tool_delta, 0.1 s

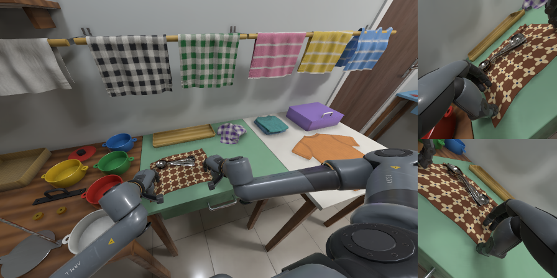R 7 518 377, -10 99 14, -46 -17 87, 40, tips 17 19 124, 26 75 125, 6 75 124, -13 40 67. L -221 517 314, -1 98 18, 12 18 -98, 41, tips 17 -18 124, 26 -75 125, 6 -75 124, -13 -40 67. Base. Head -17 40. Camera 1320, 0 64 77, 100 0 0

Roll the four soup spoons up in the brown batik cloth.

R498510485501499496503t500496500i500500500m500499500r500500500 L497492488498500503509t500509501i500500500m500500500r500500500 B500500500
